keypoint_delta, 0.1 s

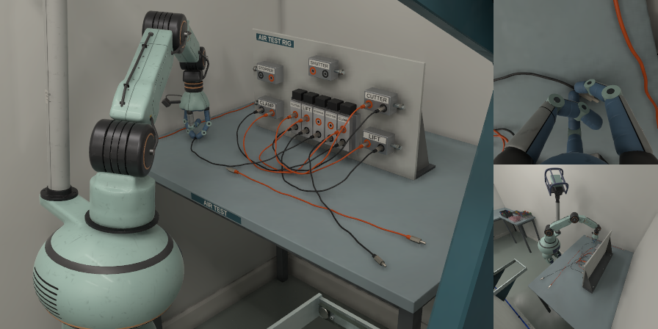R -196 765 1849, -3 100 -9, 33 10 94, 14, tips 0 27 99, 9 1 143, -8 1 143. Base. Camera 778, -2 43 90, 100 4 0

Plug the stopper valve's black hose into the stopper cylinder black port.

R502500504501500504492499479t500500500i487499493m513498493 B500500500
